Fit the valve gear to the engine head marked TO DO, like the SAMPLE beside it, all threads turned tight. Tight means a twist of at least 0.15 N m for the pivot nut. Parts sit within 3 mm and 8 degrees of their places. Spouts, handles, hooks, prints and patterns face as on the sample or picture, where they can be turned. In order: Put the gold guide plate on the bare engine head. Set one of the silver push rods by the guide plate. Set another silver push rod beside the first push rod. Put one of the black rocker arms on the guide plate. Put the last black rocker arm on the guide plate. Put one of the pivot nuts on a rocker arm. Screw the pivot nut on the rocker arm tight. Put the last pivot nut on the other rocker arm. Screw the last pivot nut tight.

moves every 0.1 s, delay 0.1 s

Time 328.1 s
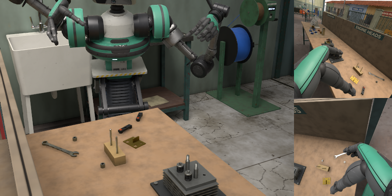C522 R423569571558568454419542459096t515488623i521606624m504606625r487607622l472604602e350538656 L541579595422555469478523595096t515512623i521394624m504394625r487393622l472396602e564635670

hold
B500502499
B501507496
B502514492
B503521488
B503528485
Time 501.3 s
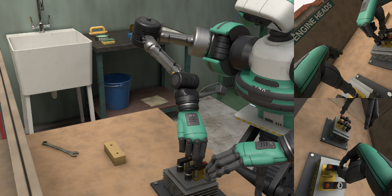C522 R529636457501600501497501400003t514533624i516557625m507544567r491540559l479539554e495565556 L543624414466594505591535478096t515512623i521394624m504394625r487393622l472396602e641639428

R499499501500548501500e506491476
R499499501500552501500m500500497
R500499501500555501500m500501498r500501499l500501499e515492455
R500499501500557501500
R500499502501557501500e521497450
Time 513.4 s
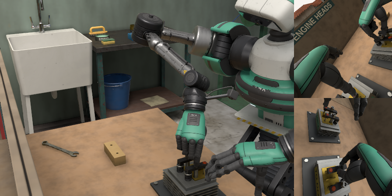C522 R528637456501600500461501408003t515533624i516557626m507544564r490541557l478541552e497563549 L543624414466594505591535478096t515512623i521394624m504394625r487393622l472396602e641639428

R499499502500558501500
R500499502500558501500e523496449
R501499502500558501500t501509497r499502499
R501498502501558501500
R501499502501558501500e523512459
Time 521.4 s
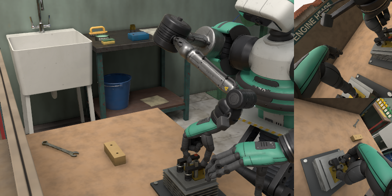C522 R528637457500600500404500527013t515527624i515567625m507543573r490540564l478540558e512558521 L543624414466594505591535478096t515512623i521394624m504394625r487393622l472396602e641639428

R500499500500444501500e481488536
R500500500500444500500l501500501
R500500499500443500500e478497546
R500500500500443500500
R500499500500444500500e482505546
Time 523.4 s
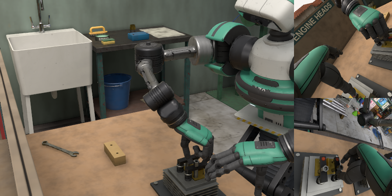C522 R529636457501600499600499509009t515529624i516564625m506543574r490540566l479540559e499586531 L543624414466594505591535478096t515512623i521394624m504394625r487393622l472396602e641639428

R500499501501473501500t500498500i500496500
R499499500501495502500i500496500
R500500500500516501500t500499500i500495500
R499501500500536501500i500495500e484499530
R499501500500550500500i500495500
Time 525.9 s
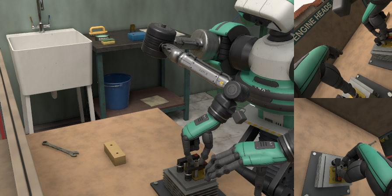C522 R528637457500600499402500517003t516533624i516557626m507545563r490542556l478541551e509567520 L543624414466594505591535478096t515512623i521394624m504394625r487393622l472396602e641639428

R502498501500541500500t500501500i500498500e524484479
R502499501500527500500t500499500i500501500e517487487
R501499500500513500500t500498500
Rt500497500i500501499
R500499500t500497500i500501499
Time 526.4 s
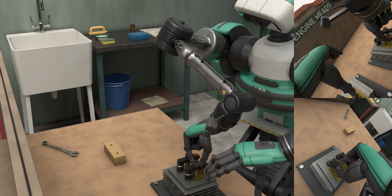C522 R528637457500600500424500565006t515531624i516560626m507545563r489542556l478541551e516562514 L543624414466594505591535478096t515512623i521394624m504394625r487393622l472396602e641639428

Rt500495500i499507499m500500502r501498502l500499502
Rt500497500i499508499m500497504r500499504l501497503
Rt500499500i499506500m500499507r500499503l501498505
R500499500500498500500i500501500m500500504r500499506
R500499500500491500500m500500503l500500503
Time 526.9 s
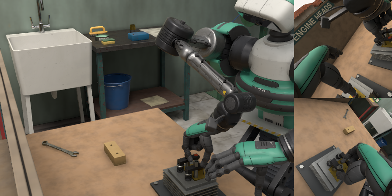C522 R528637457500600500423500564014t515527624i515568625m507543569r490541560l479539555e516562514 L543624414466594505591535478096t515512623i521394624m504394625r487393622l472396602e641639428

R500500500500480500500i500499500m500500502r500500504
R499500500500464500500r500500502l500500502
R499499500500451500500m500500502r500500502e487483524
R499499500500445501500m499500502l501500502
R500499500500444501500m499500502
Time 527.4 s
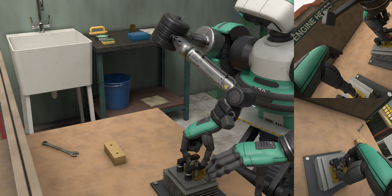C522 R528637457501600500401501514013t515527624i515567625m507543572r490540566l478539559e511556523 L543624414466594505591535478096t515512623i521394624m504394625r487393622l472396602e641639428

R500500500500444500500m500501502e478493540
R500499500500443500500
R500500500500443500500e479501546
R501500500500444500500
R500499500500446500500e485506542
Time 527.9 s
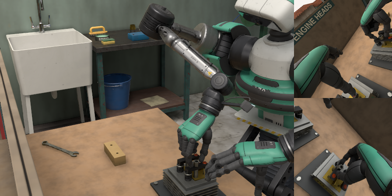C522 R528637457500600501435500424014t515527624i515567625m507544574r490540566l479539560e500556544 L543624414466594505591535478096t515512623i521394624m504394625r487393622l472396602e641639428

R500500500500448500500e491502533
R499500500500454499500e496498523
R500499499500460499500
R500499498499464499500e491519510
R500499498499464499500e485543509
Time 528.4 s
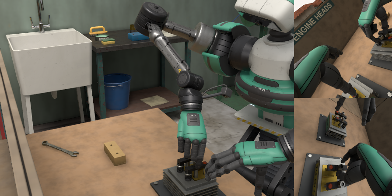C522 R529637457500600501511501401014t515527624i515567625m507544574r490540566l479539560e497558555 L543624414466594505591535478096t515512623i521394624m504394625r487393622l472396602e641639428

R499500500500463500500e484555506
R499502501500461500500e489555498
R500499500500456500500
R502502501500450500500
R501499500500445500500
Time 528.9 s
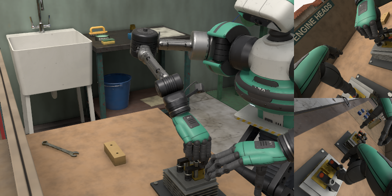C522 R529637457500600500572500431014t515527624i515567625m507544574r490540566l479539560e493581551 L543624414466594505591535478096t515512623i521394624m504394625r487393622l472396602e641639428

R501500500500443500500t500501500i500499500e512514455
R501500500500443500500t500504500i500496500
R501500500500445501500e520501451
R501500500500454501500t500504500i500496500
R500500500500468501500t499499500i500496500
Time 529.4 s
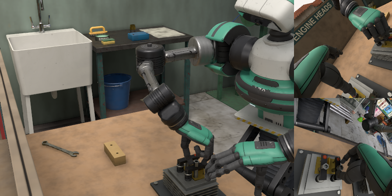C522 R529637457501600500598499520010t515529624i515564625m507544574r490540566l479539560e500586529 L543624414466594505591535478096t515512623i521394624m504394625r487393622l472396602e641639428

R499500500500489501500t500498500i501496500
R499500501501509502500i501496500
R499500501500530502500t500499500i500496500e487497524
R500500500500546501500i500496500
R499499500500555500500i500498500e480494548
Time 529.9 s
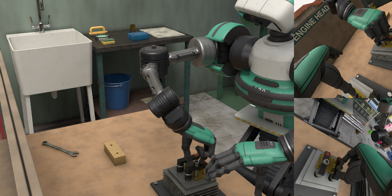C522 R529637457500600500599500512009t515528624i516558625m507544574r490540566l479539560e498585535 L543624414466594505591535478096t515512623i521394624m504394625r487393622l472396602e641639428

R499500500499557499500t500505499i500496499l500500499
R498500499499557500500t501510498i502492497m500500497r500500497l500501498e488485546
R499499499499556500500t501514496i502488495l501500497
R499498500499551500500t501511497m500500497r500500497l501500497e498468529
R499498500498546500500t501511497i501488496m500500497r500500497l501500497
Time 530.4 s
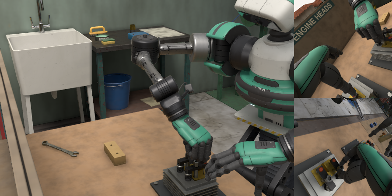C522 R529637457500600501566501425003t515532624i516557625m507544571r490540563l479539557e493577555 L543624414466594505591535478096t515512623i521394624m504394625r487393622l472396602e641639428

R499498500499542500500i502488496m500500497r500500497
R499498501499540500500t502510497m500500497r500500497l500500498
R499499501500540500500m500500497r500500497l500500498e503487498
R499499501500542500500
R499499501500547500500m500500497r500501498l500501498
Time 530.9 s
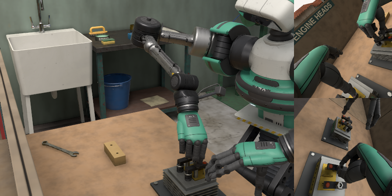C522 R528637457500600501499501400003t515533624i516557625m507544567r490540559l479539553e494567556 L543624414466594505591535478096t515512623i521394624m504394625r487393622l472396602e641639428

R499499501499551501500
R500499501500554501500m500500497r500501498l500501499
R500499501500555500500e514495455
R500499501500556500500
R500499502500557500500m500501499r499502499l500501499e522500451
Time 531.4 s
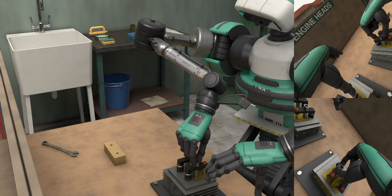C522 R528637457501600500421500439003t515533624i516557625m507544563r490541557l479541552e499566537 L543624414466594505591535478096t515512623i521394624m504394625r487393622l472396602e641638428

R501499502501557500500
R501499502501557500500e522508460
R502499502501556500500e526498464
R502499502500553500500t501507498i501492497e527489470
R502498501500543500500t500502499i500498499e525483478
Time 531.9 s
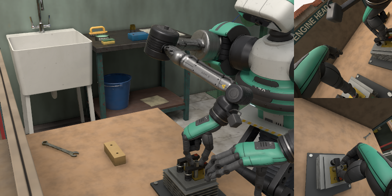C522 R528637457500600500405500533004t515532624i516557625m507545562r490543556l478542551e511566517 L542624414466594505591535478096t515512623i521394624m504394625r487393622l472396602e641639428

R502499501500530500500t500499500i500501500e519485486
R501498501500515500500t500498500i500501500
R500499501500505500500t500498500i500501500
Rt500497500i500501500
Rt500495500i500506499m500500502r500499502l500499501
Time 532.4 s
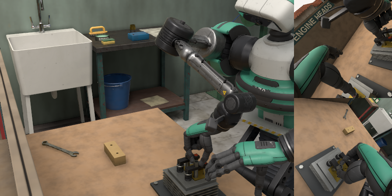C522 R528637458500600500424500564007t515530624i516560626m507545562r490543556l478542551e516562514 L543624414466594505591535478096t515512623i521394624m504394625r487393622l472396602e641639428

Rt500497501i499507500m500499505r500499504l500499504
Ri499505500m500497506l500499503
R500500500500495500500m499500505r500499506l501499505
R500500500500488500500m499501504
R500499500500474500500m500501504r500499505l500500503
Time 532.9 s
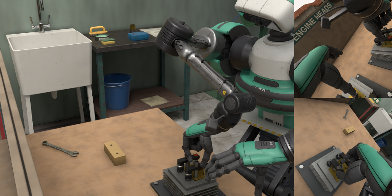C522 R528637457500600500421500561014t515527624i515567625m506544569r490541562l478540556e515562514 L543624414466594505591535478096t515512623i521394624m504394625r487393622l472396602e641639428

R499499499500459500500m500500502r500500502l500500502e491484518
R499499499500450500500m500500502r500500502
R500499500500447500500m500500502l501500501
R500499500500446500500l501500501e480490535
R500500500500446500500m500500502
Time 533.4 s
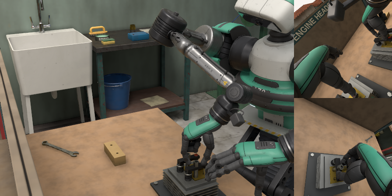C522 R528637457500600500401500489014t515527625i515567625m506544573r490540566l479540559e508556527 L543624414466594505591535478096t515512623i521394624m504394625r487393622l472396602e641639428

R500499500500446500500e480494543
R500501500500446500500t500501500i500499500
R500500500500446500500t500506500i500495500e481504546
R500500500500446500500i500495500
R500499500499453500500t500505500i501494500e490505532
